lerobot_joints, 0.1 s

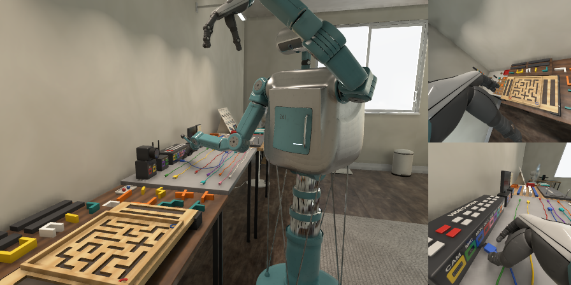R joints 26 8 75 82 -45 -49 88, 243 -747 32, 38 -49 -78, -77 -63 2, 17, tips 15 24 124, 15 68 125, 6 43 75. L joints 116 11 -55 62 60 -109 42, 559 99 574, 0 0 -100, -100 0 0, 96, tips 15 12 123, 21 -106 124, 4 -106 125. Torso joints 354. Base. Camera 1066 794 436, -55 -81 -18, -83 56 0
{"right_j1.pos": 25.7, "right_j2.pos": 7.6, "right_j3.pos": 74.5, "right_j4.pos": 81.9, "right_j5.pos": -45.4, "right_j6.pos": -49.2, "right_j7.pos": 87.9, "right_grip.pos": 17, "right_thumb_x.pos": 14.9, "right_thumb_y.pos": 24.3, "right_thumb_z.pos": 124.3, "right_index_x.pos": 15.1, "right_index_y.pos": 68.5, "right_index_z.pos": 125.2, "right_middle_x.pos": 6.4, "right_middle_y.pos": 43.3, "right_middle_z.pos": 74.5, "left_j1.pos": 116.4, "left_j2.pos": 10.7, "left_j3.pos": -55.2, "left_j4.pos": 62.3, "left_j5.pos": 60.1, "left_j6.pos": -108.9, "left_j7.pos": 41.6, "left_grip.pos": 100, "left_thumb_x.pos": 15.2, "left_thumb_y.pos": 12.0, "left_thumb_z.pos": 123.1, "left_index_x.pos": 21.2, "left_index_y.pos": -105.7, "left_index_z.pos": 124.2, "left_middle_x.pos": 4.1, "left_middle_y.pos": -106.2, "left_middle_z.pos": 125.3, "t1.pos": 354.0, "forward.pos": 0.0, "left.pos": 0.0, "turn_left.pos": 0.0}

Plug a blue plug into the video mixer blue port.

{"right_j1.pos": 26.4, "right_j2.pos": 7.8, "right_j3.pos": 74.6, "right_j4.pos": 81.2, "right_j5.pos": -47.1, "right_j6.pos": -49.4, "right_j7.pos": 89.3, "right_grip.pos": 18, "right_thumb_x.pos": 14.6, "right_thumb_y.pos": 24.1, "right_thumb_z.pos": 124.3, "right_index_x.pos": 14.9, "right_index_y.pos": 68.9, "right_index_z.pos": 125.2, "right_middle_x.pos": 6.3, "right_middle_y.pos": 43.3, "right_middle_z.pos": 74.6, "left_j1.pos": 116.4, "left_j2.pos": 10.7, "left_j3.pos": -55.2, "left_j4.pos": 62.2, "left_j5.pos": 60.1, "left_j6.pos": -108.9, "left_j7.pos": 41.6, "left_grip.pos": 100, "left_thumb_x.pos": 15.2, "left_thumb_y.pos": 12.0, "left_thumb_z.pos": 123.1, "left_index_x.pos": 21.2, "left_index_y.pos": -105.7, "left_index_z.pos": 124.2, "left_middle_x.pos": 4.1, "left_middle_y.pos": -106.2, "left_middle_z.pos": 125.3, "t1.pos": 354.0, "forward.pos": 0.0, "left.pos": 0.0, "turn_left.pos": 0.0}
